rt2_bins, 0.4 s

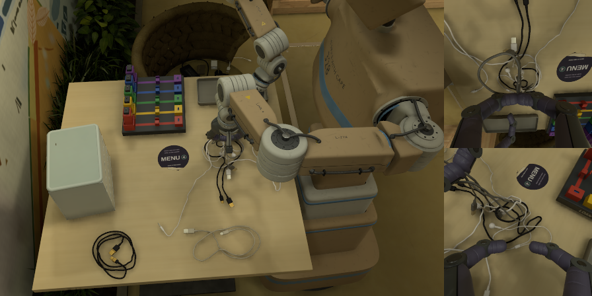R 355 -76 77, 48 25 -84, 45 -89 0, 31, tips 0 -24 130, 0 23 131. L 393 18 123, -1 -26 -97, 100 -6 1, 0, tips 0 5 130, 0 -6 130. Base. Camera 510 737 1124, -8 -57 -82, -99 13 1

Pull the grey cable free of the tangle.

0 128 128 128 128 128 128 193 128 128 128 128 128 128 128 123 133 128 128 128 255 128 128 128 128 128 128 128 128 128
